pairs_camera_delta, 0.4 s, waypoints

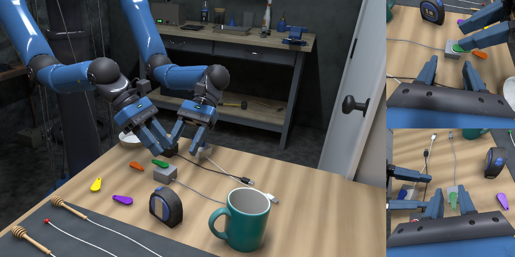R -77 44 750, 61 79 4, -44 39 -81, 32. L -27 46 800, -42 85 -33, -87 -26 43, 54. Camera 462, 5 -89 -45

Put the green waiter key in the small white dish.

R: position x=-4 y=+9 z=+5 rotation rx=-0.2 ry=+3.1 rz=+1.6 | L: position x=-15 y=+27 z=-1
